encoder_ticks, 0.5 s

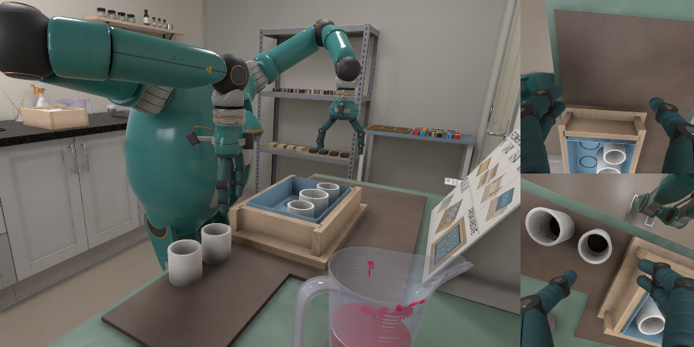R joints 72 94 -58 140 99 -83 -49, 290 -284 983, 0 1 -100, -39 92 0, 78, tips 0 -48 145, 12 46 147, -12 46 147. L joints 133 73 -124 123 -67 62 60, 371 217 1011, 0 -1 -100, 100 0 0, 110, tips 0 64 146, 12 -63 147, -12 -63 147. Torso joints 481. Base. Camera 631 -789 1214, -46 84 -28, 87 48 3
2863,3123,1392,3644,3170,1106,1495,78,0,-48,145,12,46,147,-12,46,147,3562,2876,640,3450,1286,2748,2727,110,0,64,146,12,-63,147,-12,-63,147,481,0,0,2048

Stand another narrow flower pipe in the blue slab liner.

2818,3196,1382,3656,3162,1154,1453,78,0,-48,145,12,47,147,-12,47,147,3563,2876,640,3451,1286,2749,2729,110,0,64,145,12,-63,147,-12,-63,147,481,0,0,2048
